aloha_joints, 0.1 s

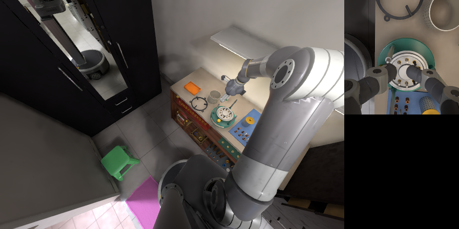R joints -23 34 -4 97 -4 54 7, 605 227 237, 3 11 -99, 99 -15 1, 13, tips 0 -19 176, 30 125 157, 0 17 178, -30 125 157. Torso joints 763. Base. Camera -10 198 905, 37 30 -88, 64 -77 0
[-0.410, 0.596, -0.078, 1.686, -0.063, 0.944, 0.120, 0.09, 0.000, -0.019, 0.176, 0.030, 0.125, 0.157, 0.000, 0.017, 0.178, -0.030, 0.125, 0.157, 0.763, 0.000, 0.000, 0.000]

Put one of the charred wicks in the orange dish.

[-0.382, 0.580, -0.094, 1.757, -0.112, 0.927, 0.053, 0.09, 0.000, -0.020, 0.176, 0.030, 0.125, 0.157, 0.000, 0.017, 0.178, -0.030, 0.124, 0.157, 0.763, 0.000, 0.000, 0.000]
